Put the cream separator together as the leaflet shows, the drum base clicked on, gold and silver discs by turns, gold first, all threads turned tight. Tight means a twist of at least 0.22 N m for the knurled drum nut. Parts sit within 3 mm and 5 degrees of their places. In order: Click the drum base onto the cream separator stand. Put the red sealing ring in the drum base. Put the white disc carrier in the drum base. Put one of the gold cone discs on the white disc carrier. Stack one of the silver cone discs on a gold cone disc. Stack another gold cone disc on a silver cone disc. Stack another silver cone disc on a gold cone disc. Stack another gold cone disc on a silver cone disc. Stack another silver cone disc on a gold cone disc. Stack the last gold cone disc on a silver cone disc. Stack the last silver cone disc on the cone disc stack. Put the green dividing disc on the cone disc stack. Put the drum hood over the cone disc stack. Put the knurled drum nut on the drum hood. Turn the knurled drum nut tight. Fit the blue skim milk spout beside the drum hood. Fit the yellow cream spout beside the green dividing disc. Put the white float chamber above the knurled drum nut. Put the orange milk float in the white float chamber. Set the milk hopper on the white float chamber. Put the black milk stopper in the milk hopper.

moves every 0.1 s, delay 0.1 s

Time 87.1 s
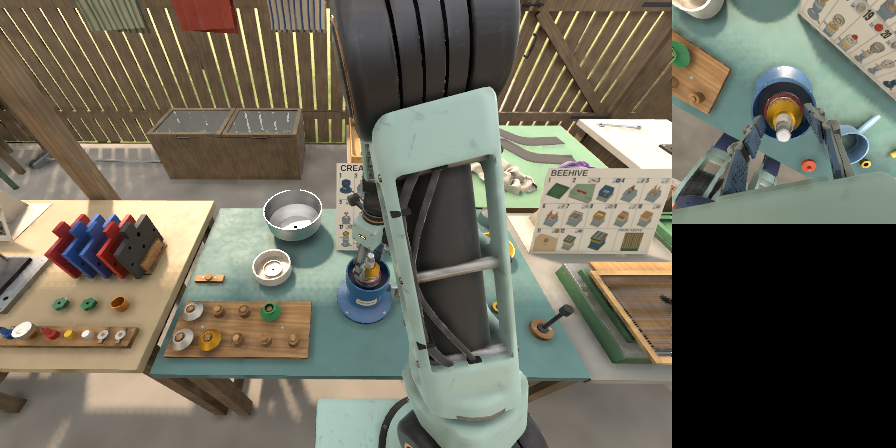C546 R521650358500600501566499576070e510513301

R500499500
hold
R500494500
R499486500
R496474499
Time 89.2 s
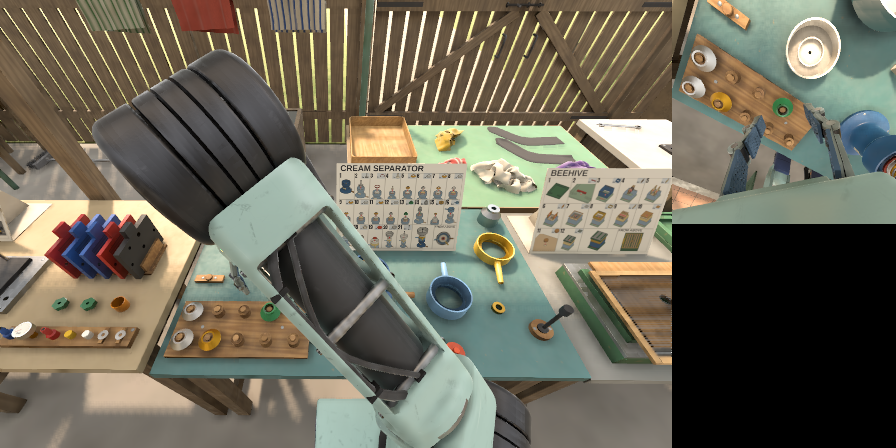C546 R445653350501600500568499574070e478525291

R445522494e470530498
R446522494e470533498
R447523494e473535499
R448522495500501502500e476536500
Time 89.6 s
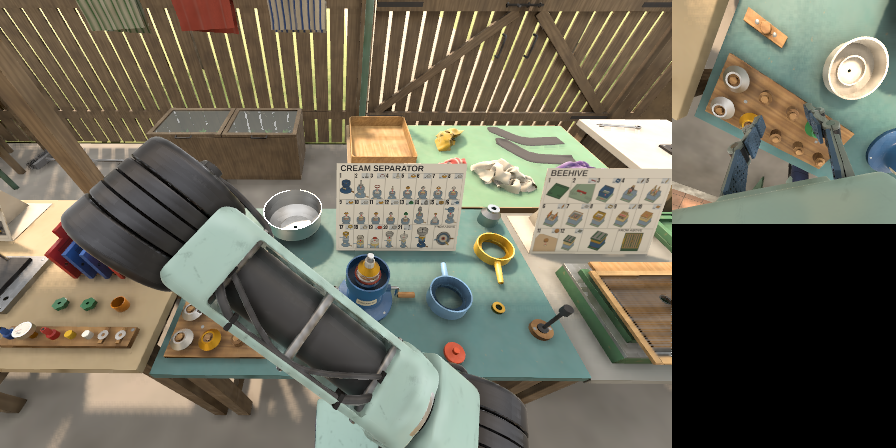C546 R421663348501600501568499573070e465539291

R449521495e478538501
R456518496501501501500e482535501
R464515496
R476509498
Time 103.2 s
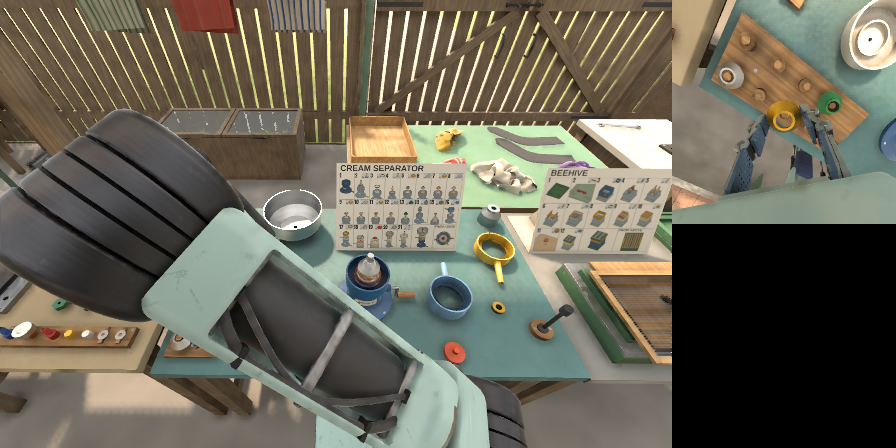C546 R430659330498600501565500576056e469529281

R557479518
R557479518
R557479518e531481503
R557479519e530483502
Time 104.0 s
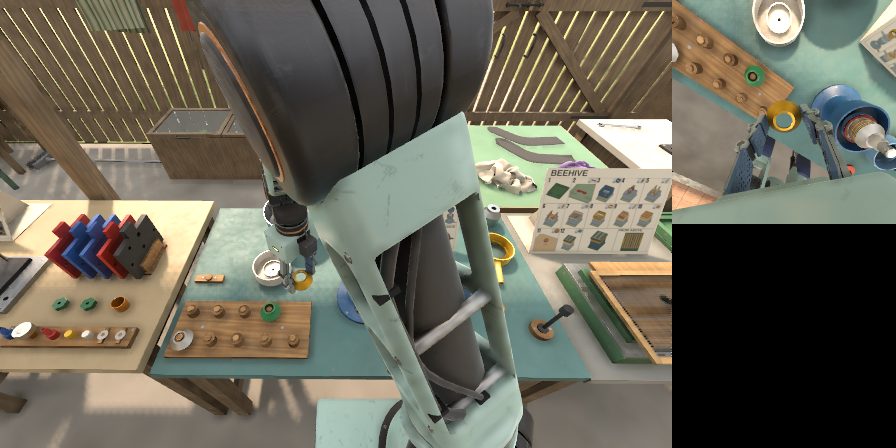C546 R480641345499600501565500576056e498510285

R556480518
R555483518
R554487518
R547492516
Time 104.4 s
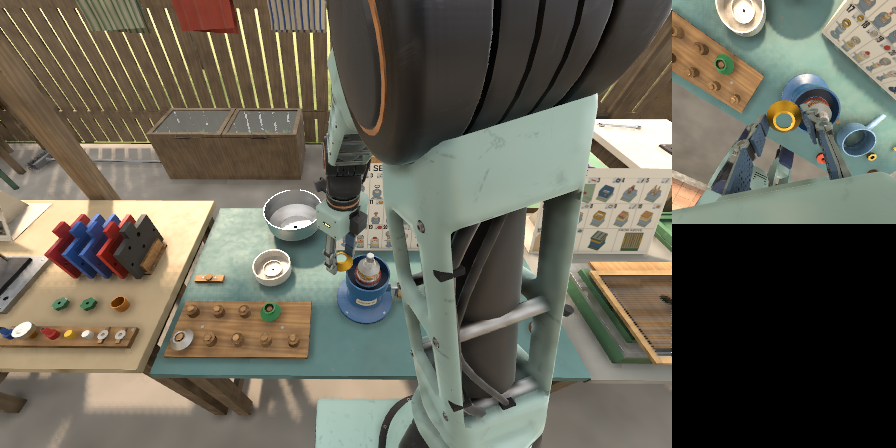C546 R504633353499600501565500576056e510507285

R538497512
R526500509
R515501505
R506501502e497501502
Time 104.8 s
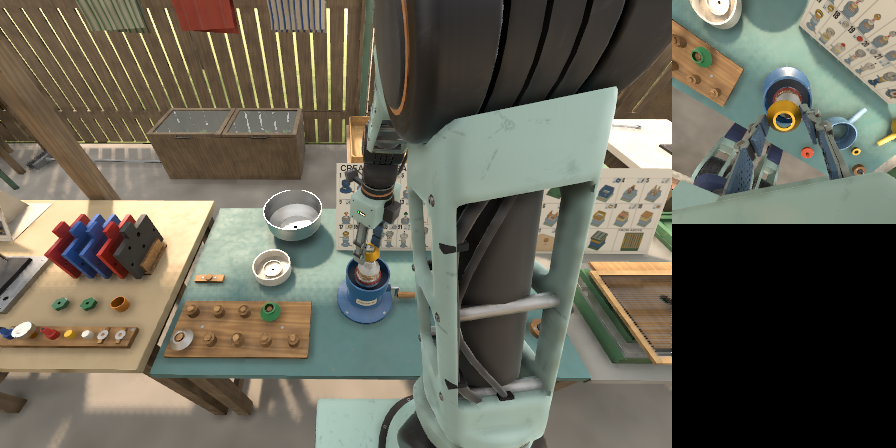C546 R519632358500600501565500576056e514507289

R502501501
R501500501
hold
hold
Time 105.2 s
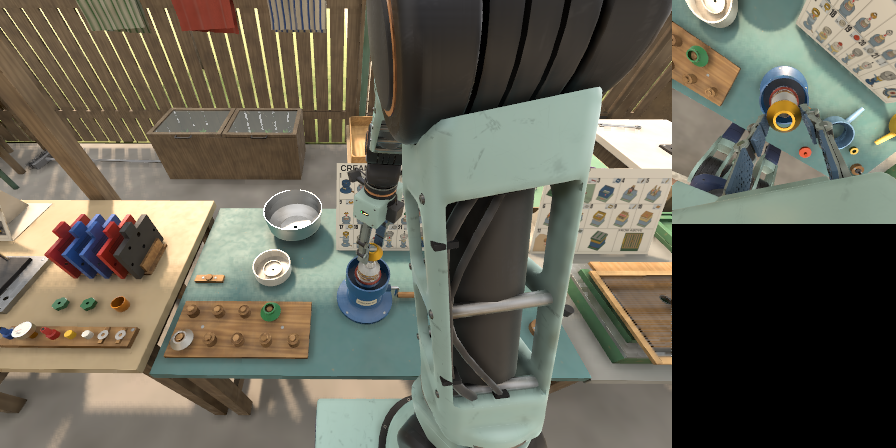C546 R521632358500600501565499576056e514507289

hold
R500510500
R501519500
R500523500
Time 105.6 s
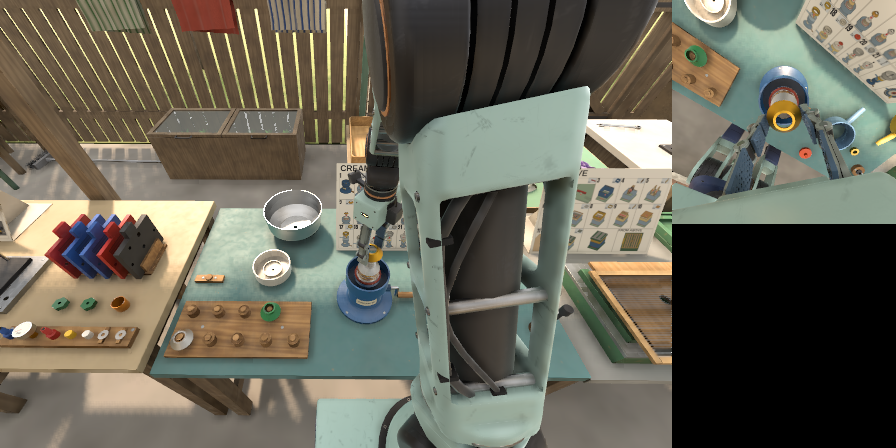C546 R521635358500600501565499576056e513507290

R500522501
R500520500
R500517500
R500513500
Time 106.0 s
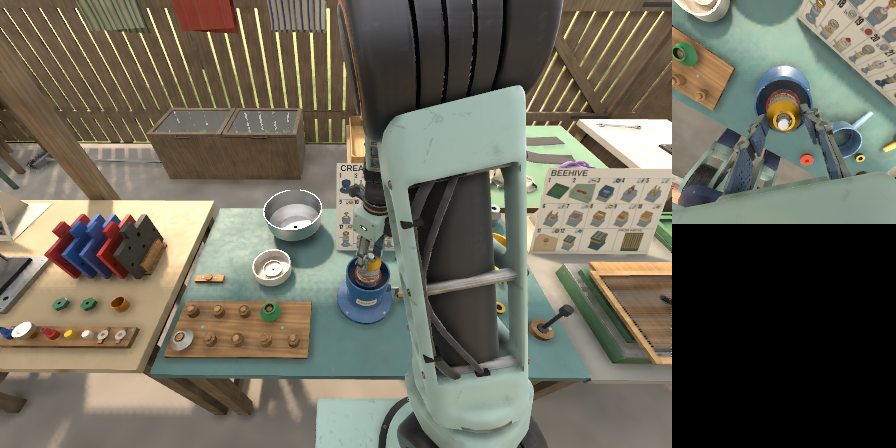C546 R521644358500600501565499576056e511511297

R500509500
R500506500
R500504500
hold
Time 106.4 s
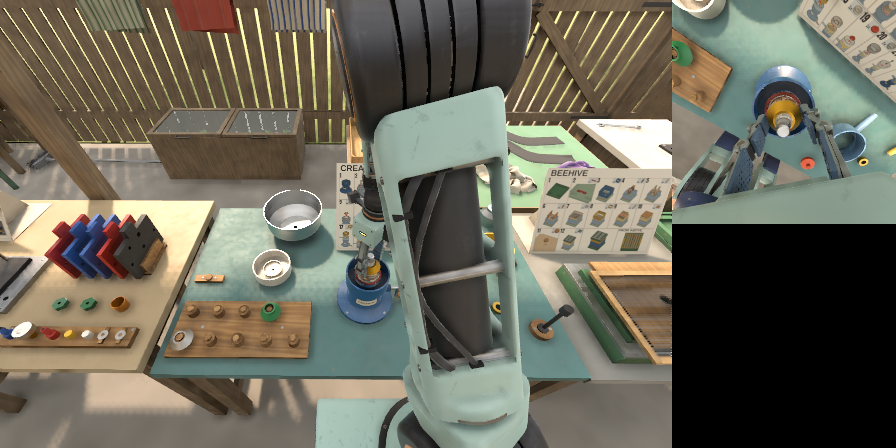C546 R521648358500600501565499576056e510512300

hold
R500500500
hold
hold
hold
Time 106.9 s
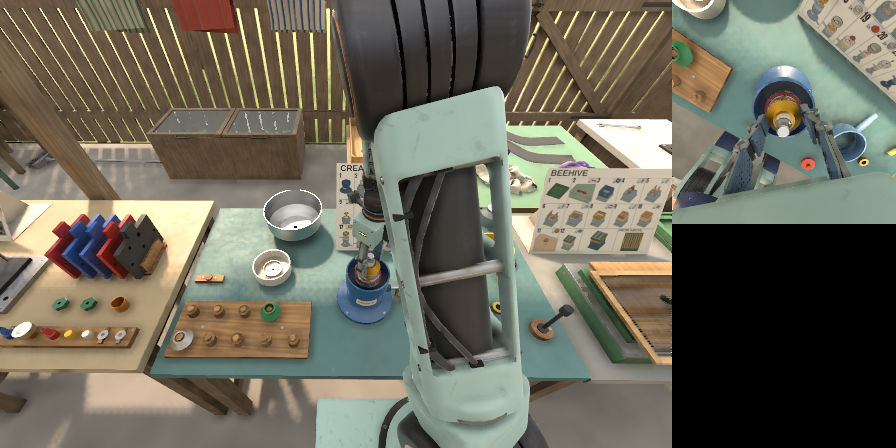C546 R521648358500600501565499576056e510513300

R500500500500500500514
R500501500
hold
hold
hold
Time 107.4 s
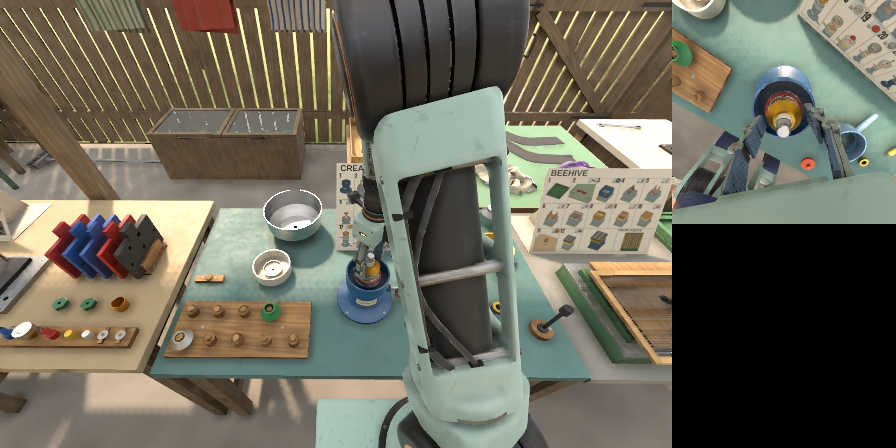C546 R521648358500600501565499576070e510513300

R500499500
R500495500
R499487500
R496477499
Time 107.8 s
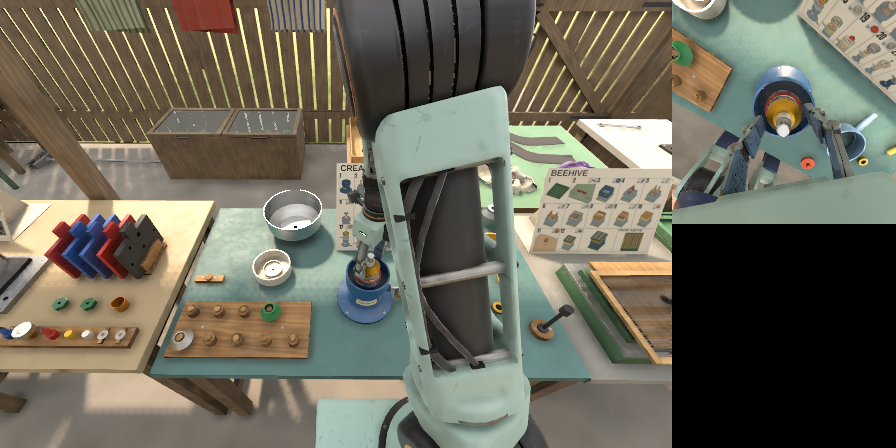C546 R521646358500600501565499576070e510512299

R492466498
R482462495
R467469491
R454484488
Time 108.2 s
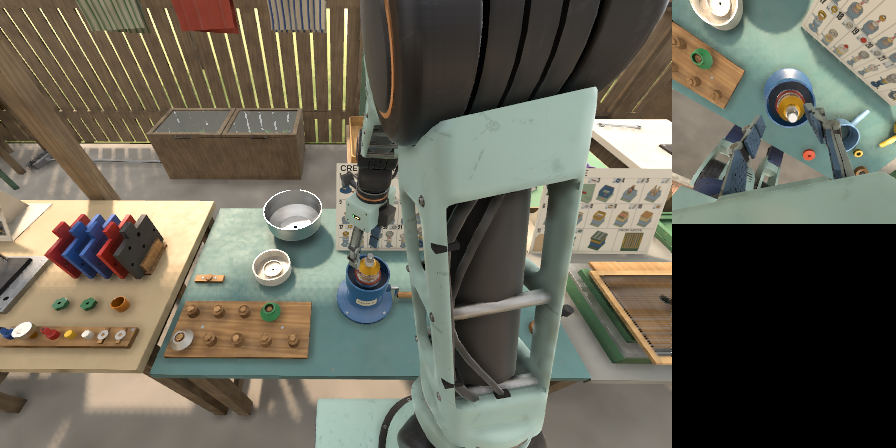C546 R515632357500600501565499576070e513507289

R446503486
R447517485
R447522485e472509502
R445522484
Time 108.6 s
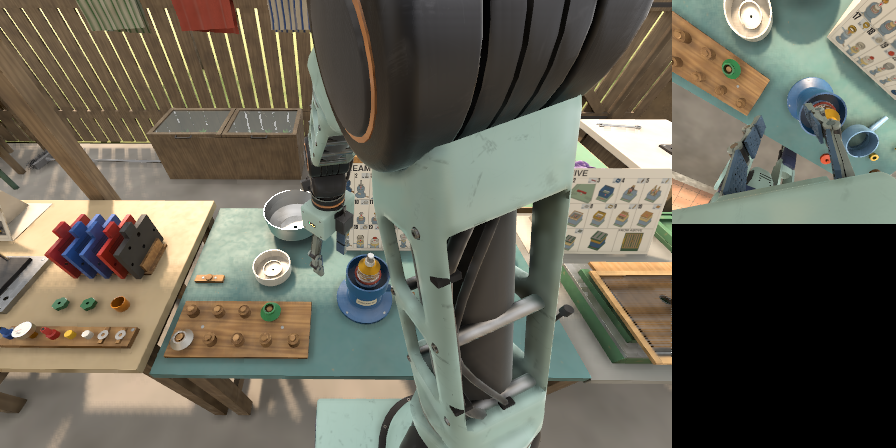C546 R492634351500600501565499576070e508507285

R446522485
R446522485
R447521486
R446522485
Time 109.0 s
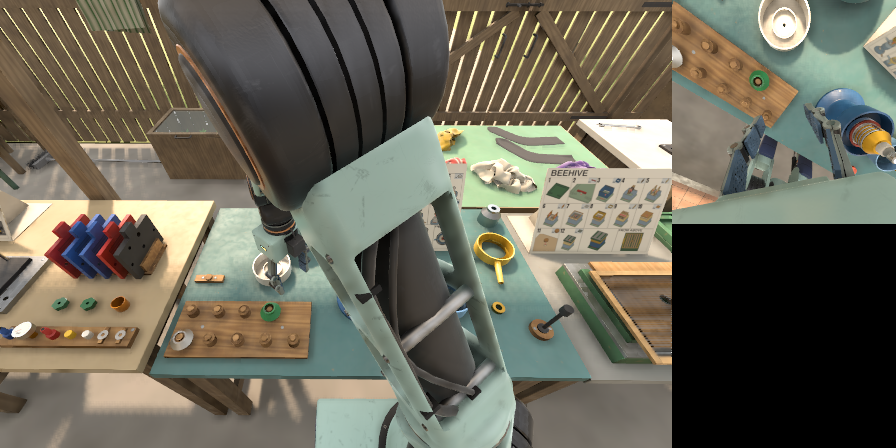C546 R468644345501600501565499576070e495512286

R446522485
R446522485e466521496
R447521486
R445522485
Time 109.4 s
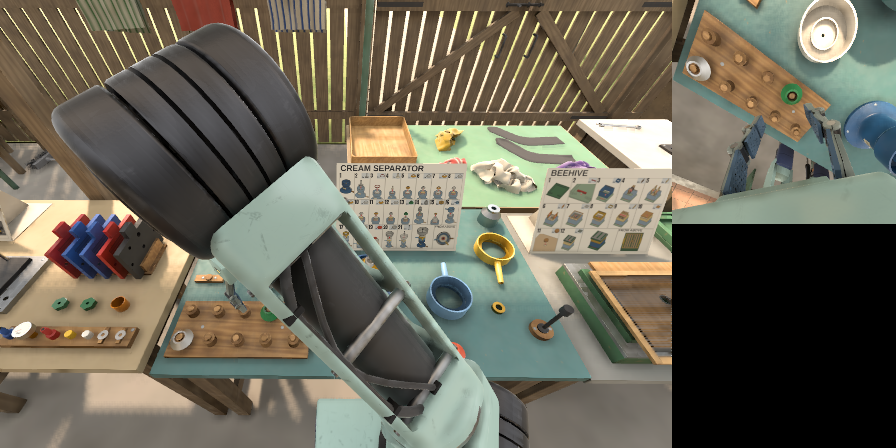C546 R445653338500600500565499576070e480521285

R447521486500501501500
R447522486
R447521486
R447521486
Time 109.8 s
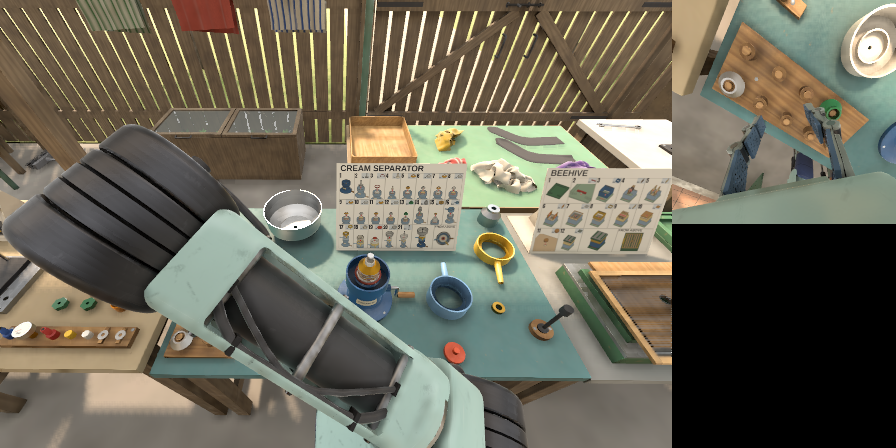C546 R421663332501600500566500575070e467533284

R449520487e474533492
R455519488
R464515490
R475510494
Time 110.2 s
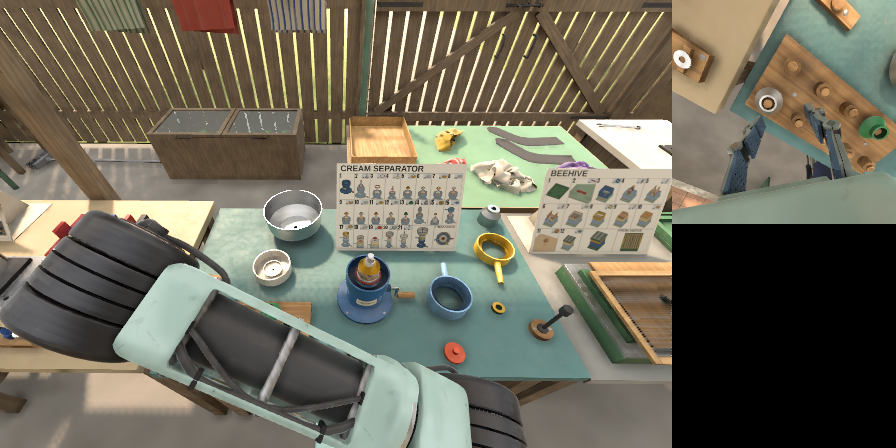C546 R400671326501600500566499575070e455548281

R485505497
R492502499
R497501500
R499501500
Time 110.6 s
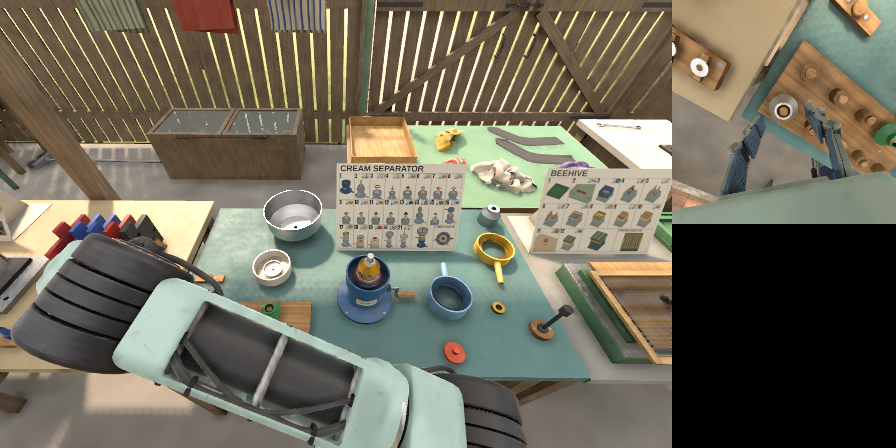C546 R394674325500600500566500575070e452554281

hold
hold
hold
R500510500
R500519500
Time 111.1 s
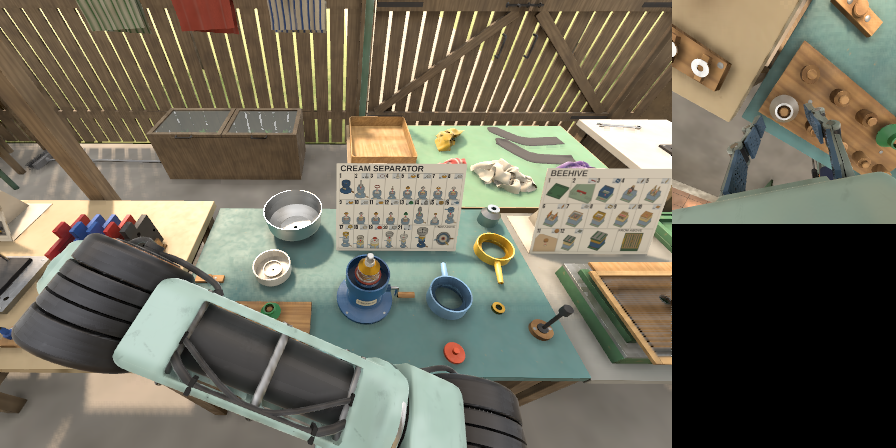C546 R394674325499600500566500575070e452554281

R500522500
R500517500
R500511500
R500507500
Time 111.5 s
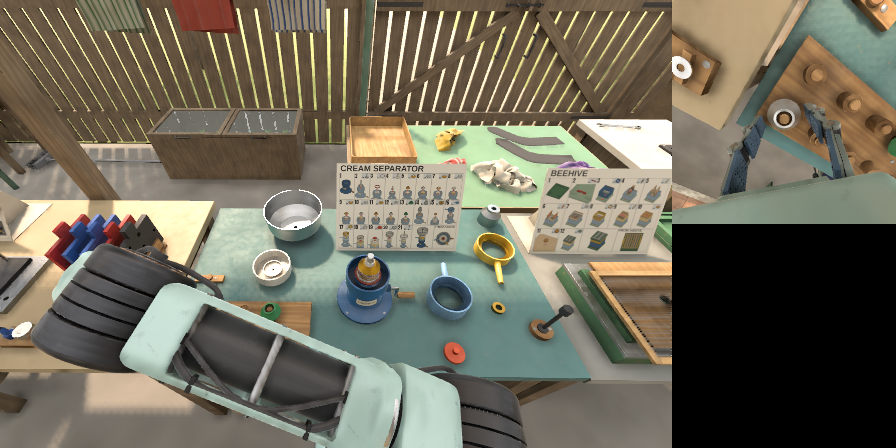C546 R394682325500600500566500575070e450559282

hold
R500501500
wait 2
R500500500500500500481
hold
